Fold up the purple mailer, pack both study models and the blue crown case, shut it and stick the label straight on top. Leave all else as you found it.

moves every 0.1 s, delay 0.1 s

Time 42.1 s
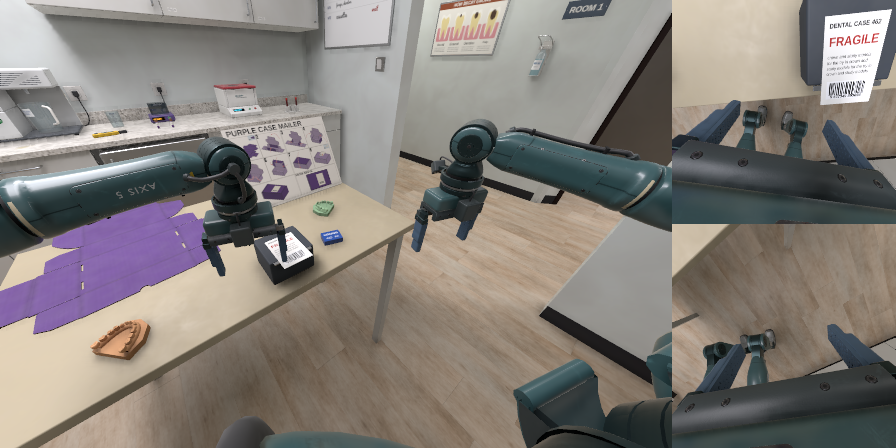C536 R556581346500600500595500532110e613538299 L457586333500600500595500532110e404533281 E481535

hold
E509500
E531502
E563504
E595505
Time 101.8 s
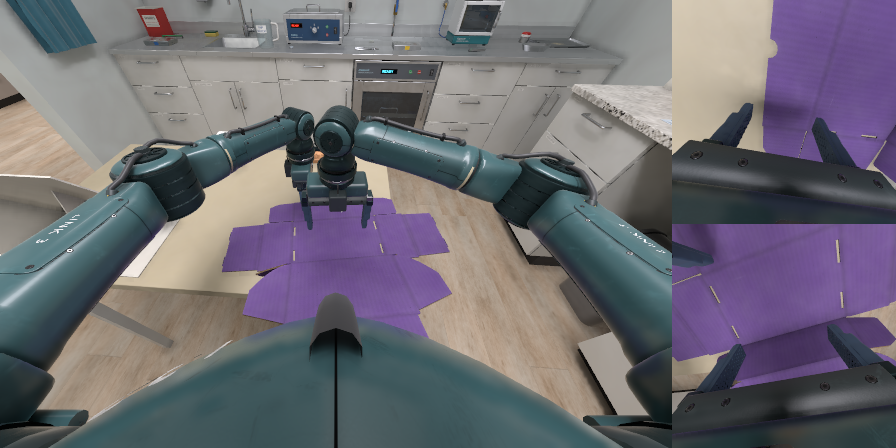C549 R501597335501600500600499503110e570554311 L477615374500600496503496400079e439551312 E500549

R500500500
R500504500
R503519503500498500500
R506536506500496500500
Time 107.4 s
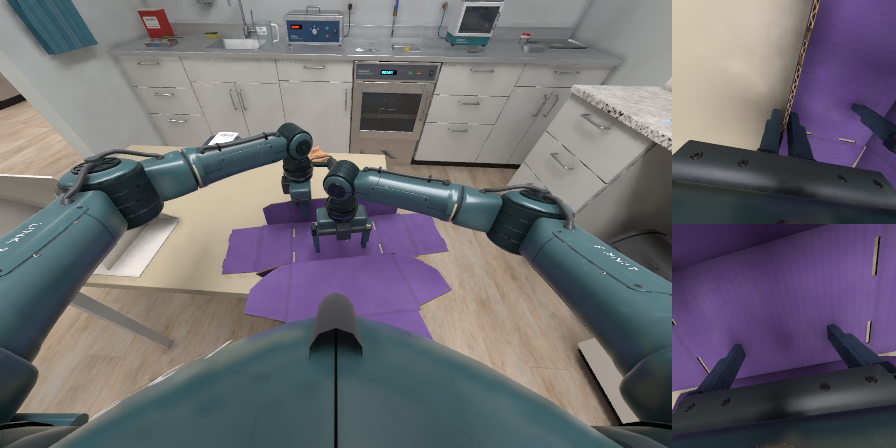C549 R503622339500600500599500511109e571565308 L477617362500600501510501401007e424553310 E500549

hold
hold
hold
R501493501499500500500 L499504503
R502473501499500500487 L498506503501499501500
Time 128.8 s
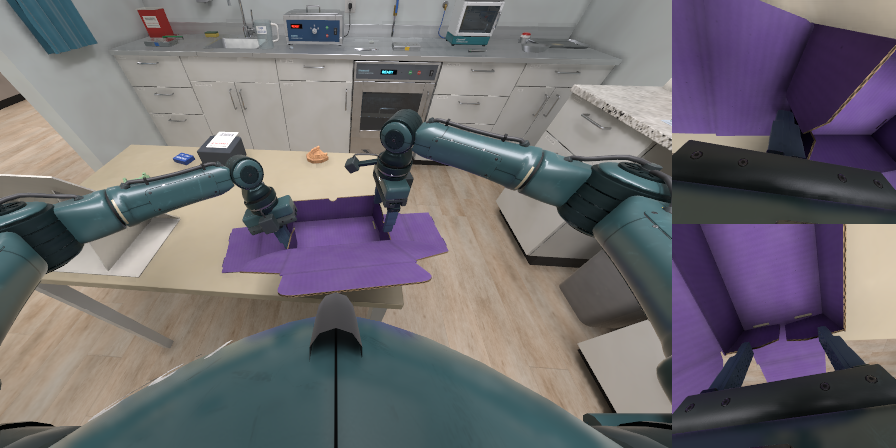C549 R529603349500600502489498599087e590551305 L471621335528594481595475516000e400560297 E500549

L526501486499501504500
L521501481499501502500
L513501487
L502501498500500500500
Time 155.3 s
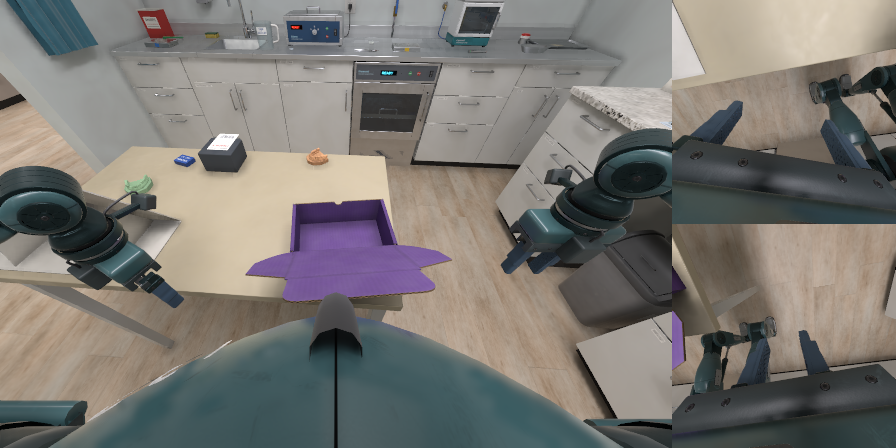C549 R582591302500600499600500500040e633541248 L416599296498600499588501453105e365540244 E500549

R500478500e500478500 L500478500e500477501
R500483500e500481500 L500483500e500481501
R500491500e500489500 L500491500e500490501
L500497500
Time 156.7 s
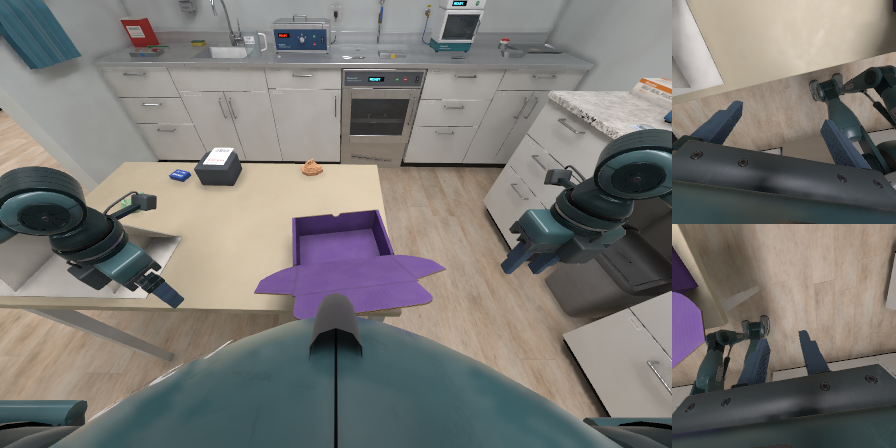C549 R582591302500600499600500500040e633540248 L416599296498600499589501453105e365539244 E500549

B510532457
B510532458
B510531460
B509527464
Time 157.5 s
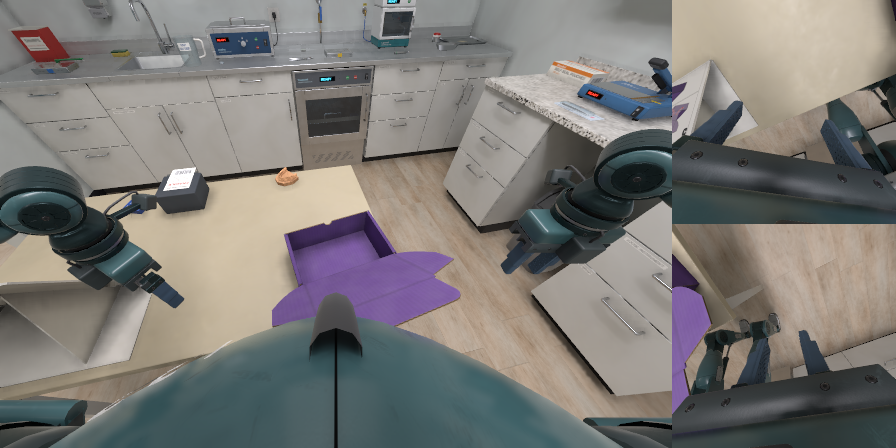C549 R582591302500600499600500500040e633540248 L416600296498600499589501453105e365539244 E500549

hold
B500501499
B501502497
B501504495
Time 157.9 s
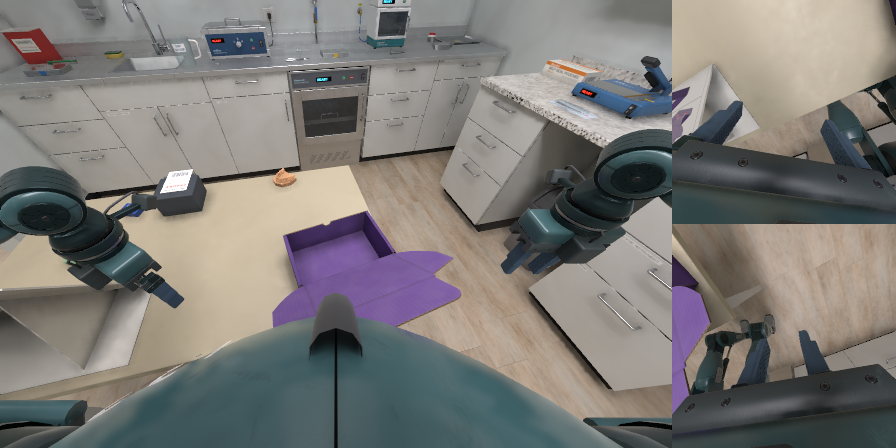C549 R582591302500600499600500500040e633540248 L416599296498600499588501453105e364539244 E500549

B501505494
B502505493
B502505493
B502506492
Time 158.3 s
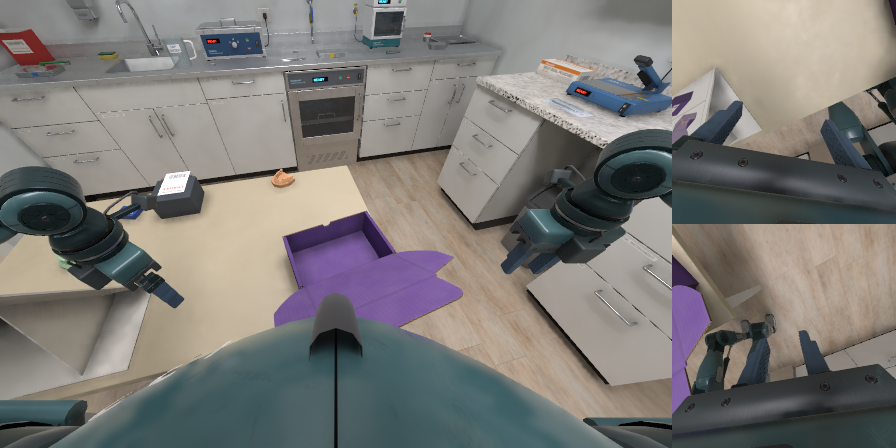C549 R582591302500600499600500500040e633540249 L416599296498600499588501453105e365539244 E500549

B502507491
B502508490
B502509489
B503509488
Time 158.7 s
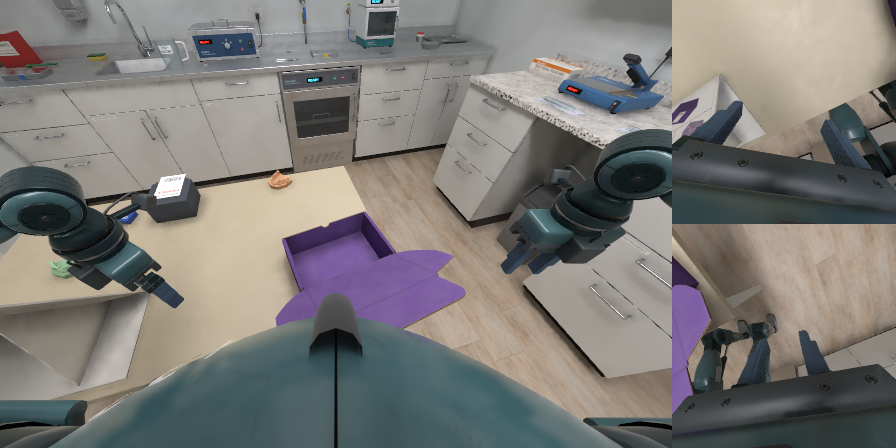C549 R582591302500600499600500500040e633540248 L416599296498600499589501453105e365539244 E500549

B503509488
B503509488
B503510488
B503510487
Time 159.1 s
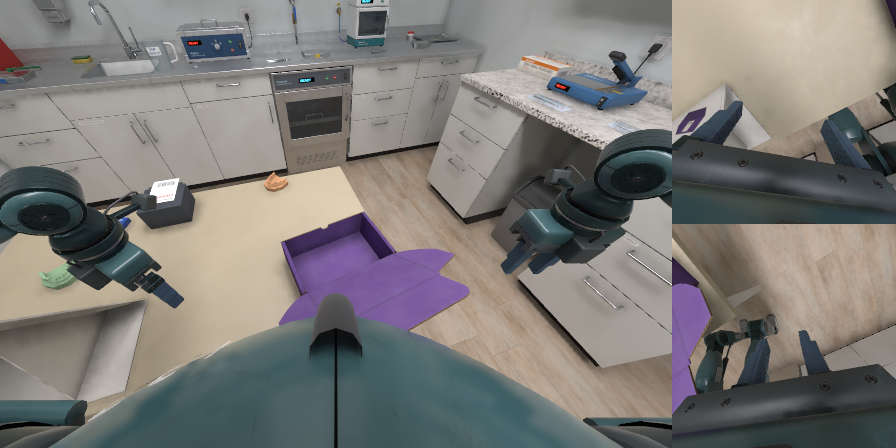C549 R582591302500600499600500500040e633540248 L416599296498600499589501453105e365539244 E500549

B503510487
B503510486
B503510487
B503510487
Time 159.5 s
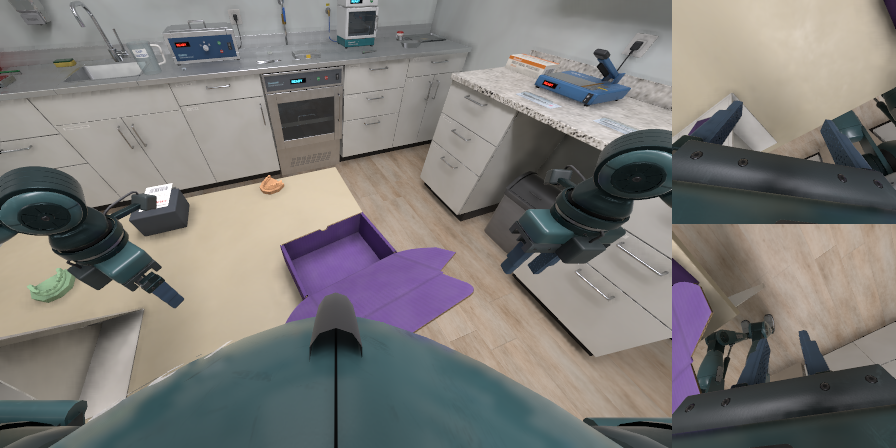C549 R582591302500600499600500500040e633540248 L416599296498600499589501453105e365539244 E500549

B503510487
B503509487
B502509488
R500500500 B502509488
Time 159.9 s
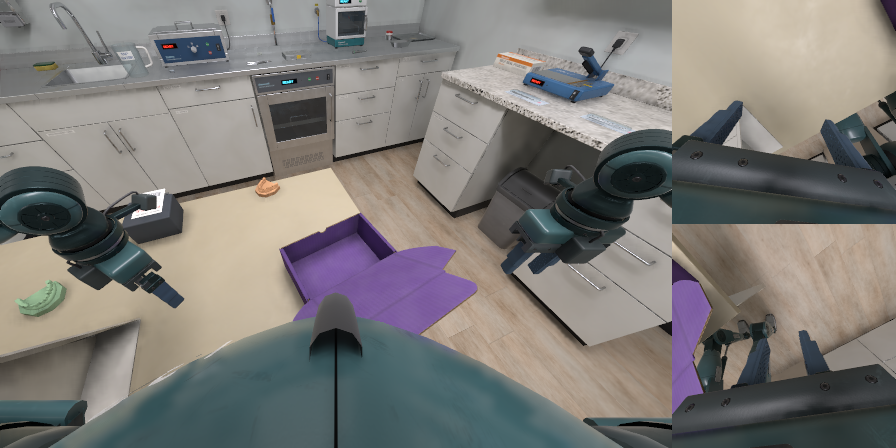C549 R582591302500600499600500500040e633540248 L416599296498600499589501453105e365539244 E500549

B502509489
B503508490
B503507491
B502506491
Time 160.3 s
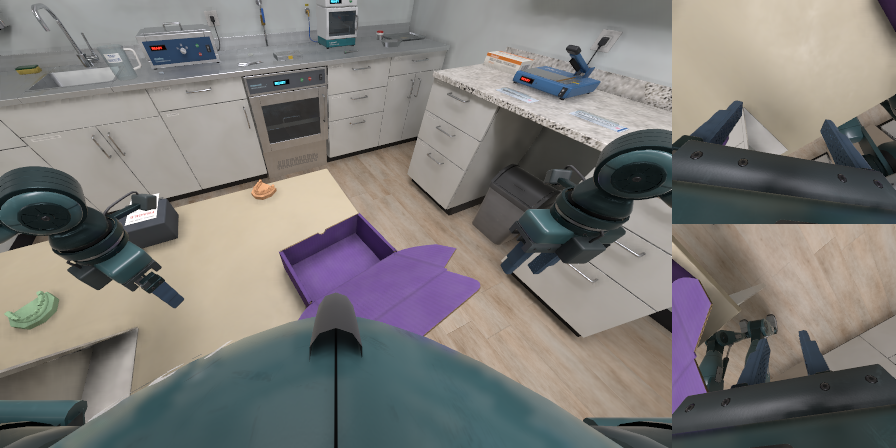C549 R582591302500600499600500500040e633540248 L416599296498600499589501453105e365539244 E500549

B501506492
B501505493
B501504494
B501504496
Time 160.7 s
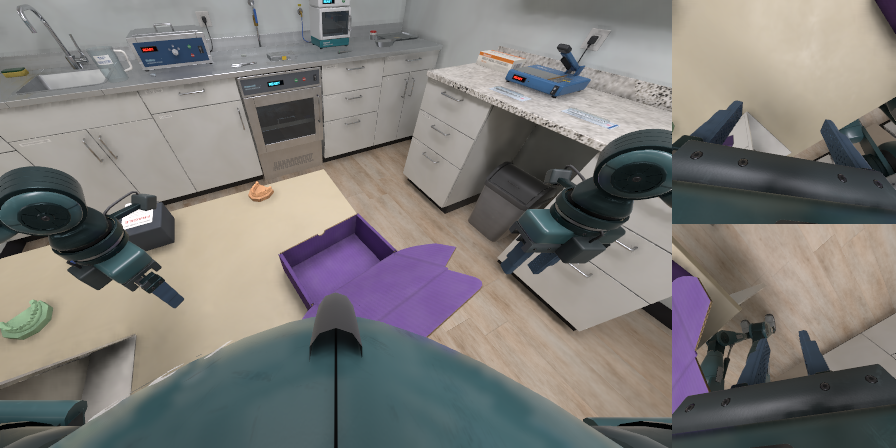C549 R582591302500600499600500500040e633540248 L416599296498600499589501453105e365539244 E500549

B501503497
B501502498
hold
hold
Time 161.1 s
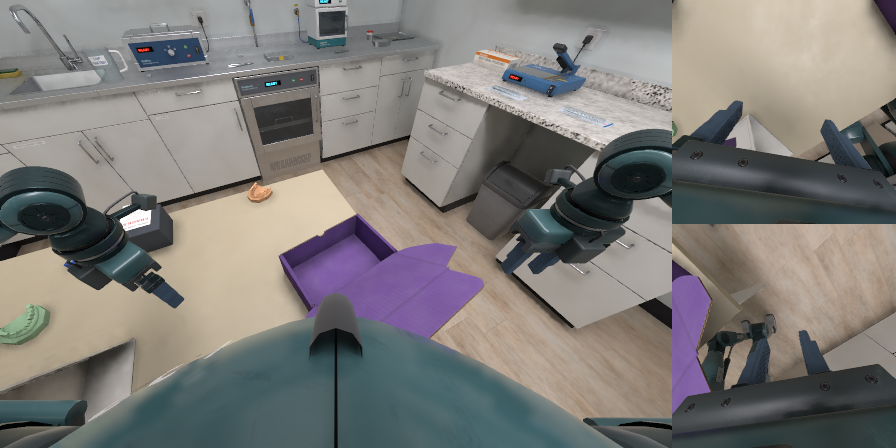C549 R582591302500600499600500500040e633540248 L416599296498600499588501453105e365539244 E500549

hold
hold
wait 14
L478503499
L456506497500501500500
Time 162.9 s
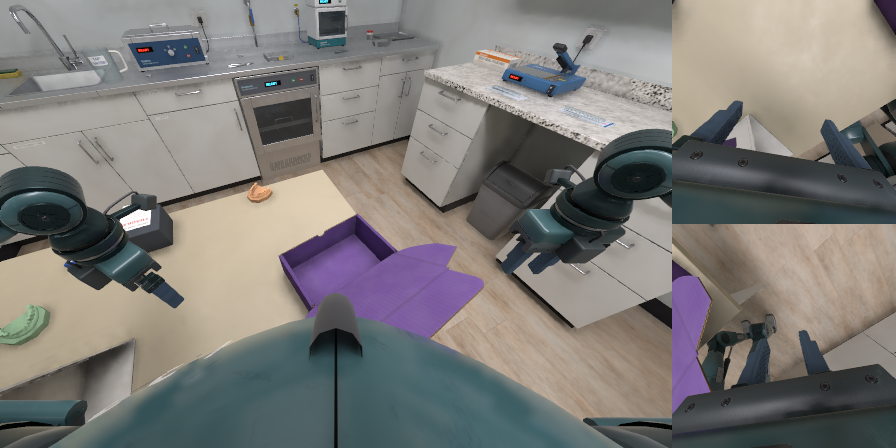C549 R582591302500600499600500500040e633540248 L415600296498600499588501453105e365539244 E500549

L448507496
L448506496
L449506497500501500500
L449506497
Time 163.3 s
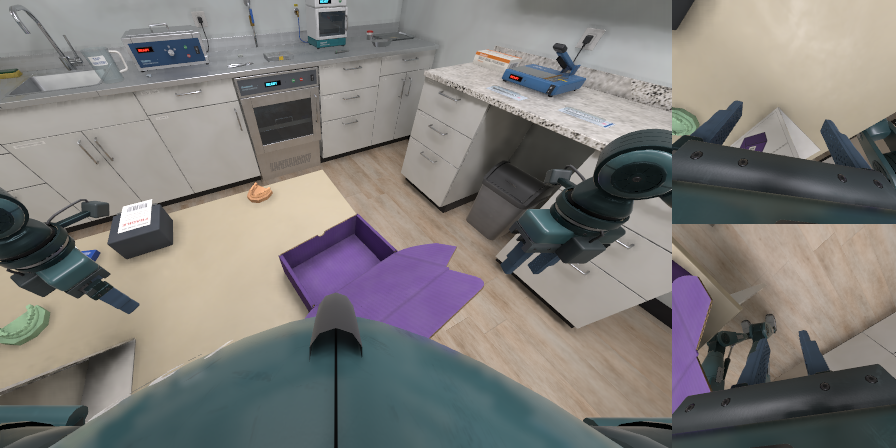C549 R582591302500600499600500500040e633540248 L393603295499600499588500452105e365537228 E500549

L449506496e502499482
L449507496501501501500e502502486
L450507497
L450506497
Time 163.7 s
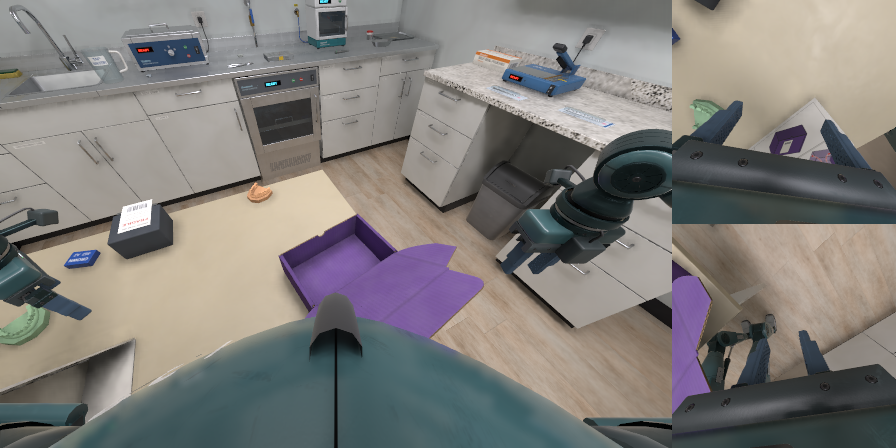C549 R582591302500600499600500500040e633540248 L370606293499600500587500451105e366537221 E500549

L449506497500501500500
L449507496
L450507497
L451506497
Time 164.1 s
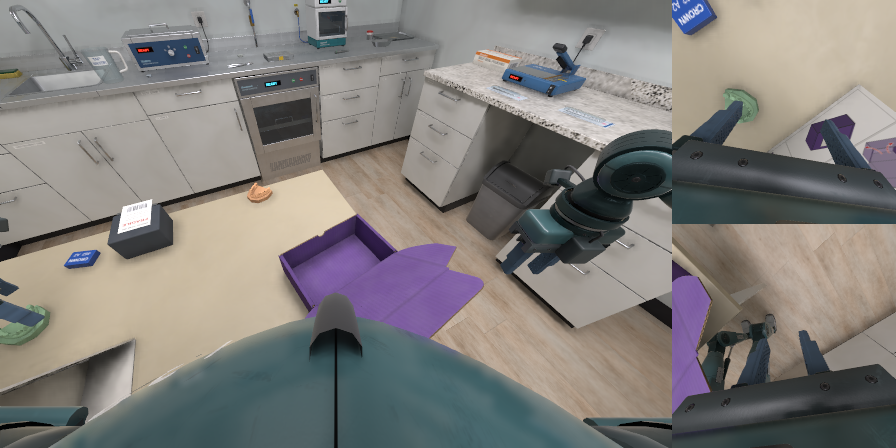C549 R582591302500600499600500500040e633540248 L348609292500600500587499450105e366536221 E500549

L450508497500501501500
L453513497
L466523498
L481529499
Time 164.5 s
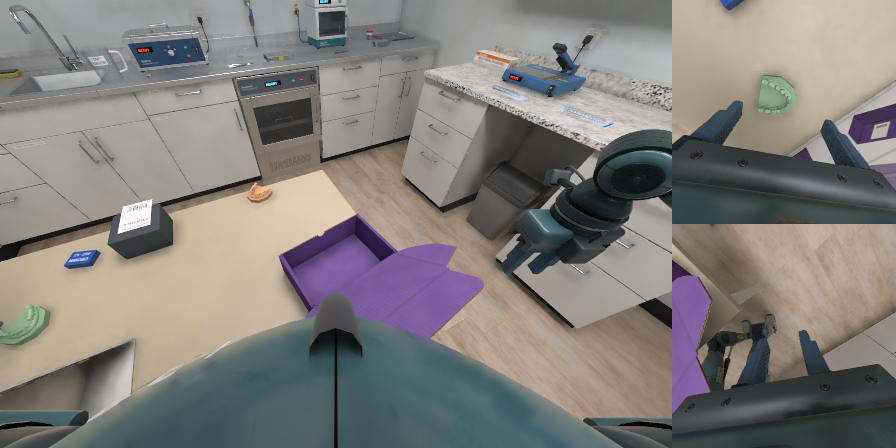C549 R582591302500600499600500500040e633540248 L327613290500600500586500450105e365537228 E500549

L491520500
hold
hold
L501500500
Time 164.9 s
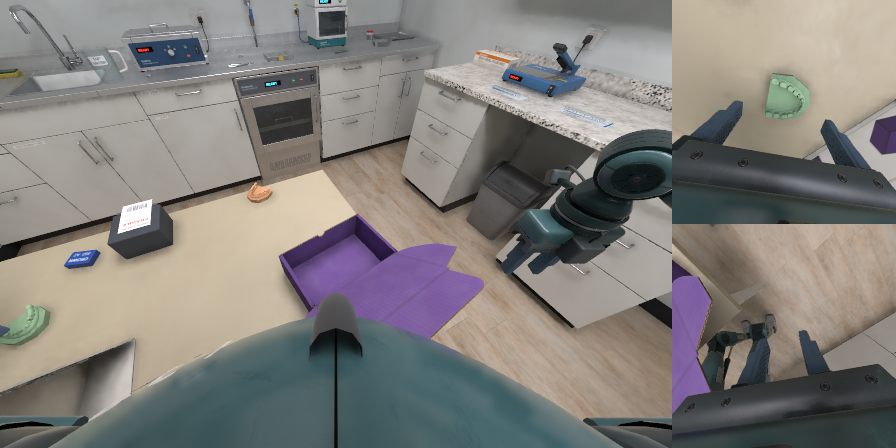C549 R582591302500600499600500500040e633540248 L324620290500600500586500449105e364538233 E500549

L501504500
L504520501
L506535503
L504538502
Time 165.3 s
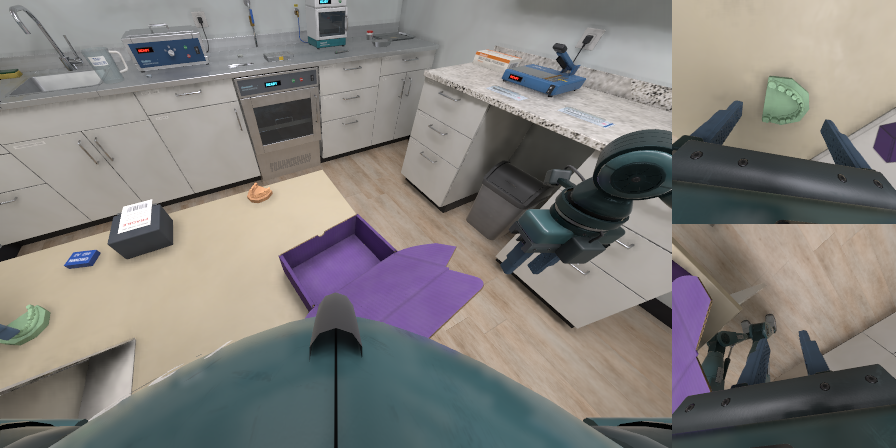C549 R582591302500600499600500500040e633540249 L325626290500600500586500449105e364539235 E500549

L502531500
L500516499
L500505500
hold
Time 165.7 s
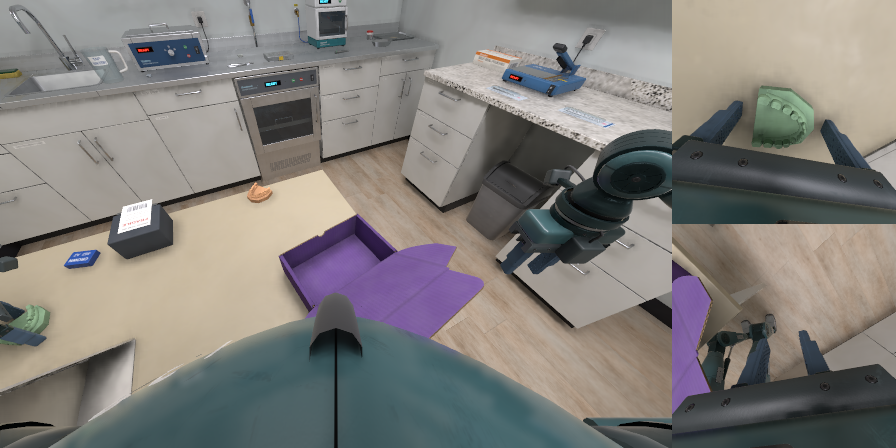C549 R582591302500600499600500500040e633540248 L325637290500600500586500450104e365542241 E500549

L500500500500500500460
L500500500500500500460
L500500500501500500460
L500500500501500500463
